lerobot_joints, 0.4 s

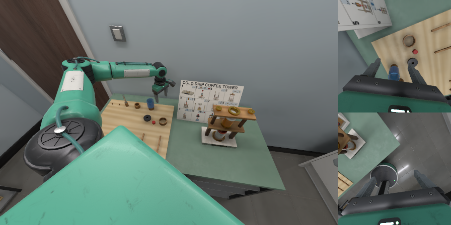R joints 110 64 -96 118 -77 96 -125, 487 -311 1148, 0 0 -100, 0 -100 0, 110. L joints 79 69 -93 94 86 -77 -66, 566 473 926, 0 -2 -100, -100 3 0, 80. Torso joints 689. Base. Head 38 49. Camera 116 49 1477, 51 41 -76, 62 -78 0
{"right_j1.pos": 109.6, "right_j2.pos": 63.7, "right_j3.pos": -95.8, "right_j4.pos": 118.1, "right_j5.pos": -76.8, "right_j6.pos": 96.3, "right_j7.pos": -125.4, "right_grip.pos": 100, "left_j1.pos": 79.5, "left_j2.pos": 69.0, "left_j3.pos": -93.0, "left_j4.pos": 94.4, "left_j5.pos": 85.8, "left_j6.pos": -76.9, "left_j7.pos": -65.7, "left_grip.pos": 73, "t1.pos": 688.8, "forward.pos": 0.0, "left.pos": 0.0, "turn_left.pos": 0.0, "pan.pos": 38.3, "tilt.pos": 48.9}

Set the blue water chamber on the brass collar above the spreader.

{"right_j1.pos": 109.5, "right_j2.pos": 63.8, "right_j3.pos": -95.8, "right_j4.pos": 118.1, "right_j5.pos": -76.9, "right_j6.pos": 96.1, "right_j7.pos": -125.4, "right_grip.pos": 100, "left_j1.pos": 74.8, "left_j2.pos": 72.1, "left_j3.pos": -93.0, "left_j4.pos": 84.6, "left_j5.pos": 87.4, "left_j6.pos": -71.6, "left_j7.pos": -78.1, "left_grip.pos": 73, "t1.pos": 690.7, "forward.pos": -0.1, "left.pos": 0.0, "turn_left.pos": 0.0, "pan.pos": 38.3, "tilt.pos": 48.9}
